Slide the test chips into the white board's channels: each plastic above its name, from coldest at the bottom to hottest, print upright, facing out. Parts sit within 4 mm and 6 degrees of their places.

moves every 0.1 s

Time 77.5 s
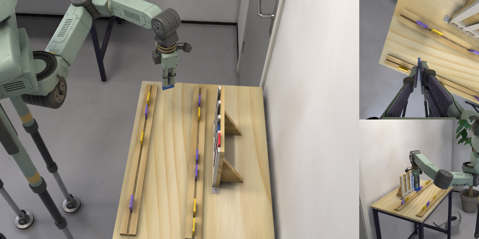C551 R493743490500600500528500404005e422702546

R527479459500540500500e545490478
R528479459500541499500e541481473
R528480460500539499500e539485471
R528479459500539499500
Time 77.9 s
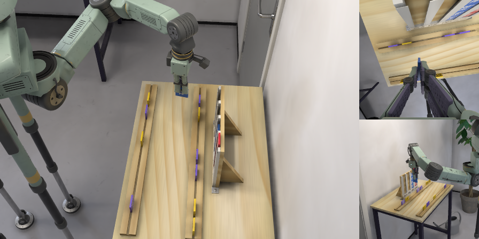C551 R505734472499600500468500405005e441696534

R528480459500539499500
R528480459499540500500
R527480460500540500500
R528481461500539499500
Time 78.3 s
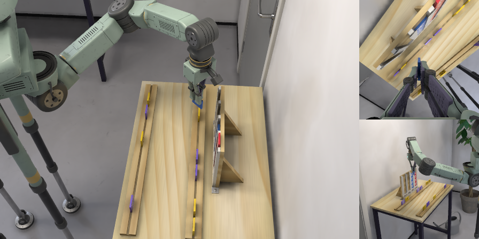C551 R518725454499600500419499441005e458694518

R530483460500540499500
R531487462500539499500
R527494469500535499500
R522500475500532499500
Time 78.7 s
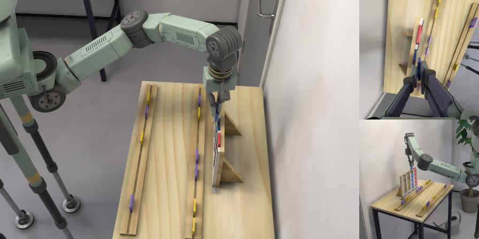C551 R530720438499600500400499493005e470693498

R513508486500521499500
R506511495499509499500e502502499
R502508500499503499500
hold
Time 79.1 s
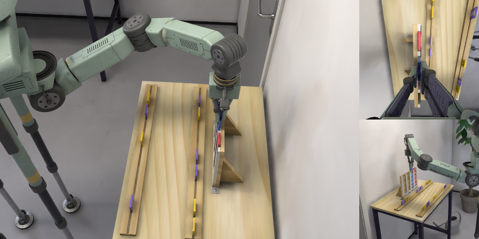C551 R533723436500600500400500508005e472694495

hold
hold
R500504500
R500508500
R500512500
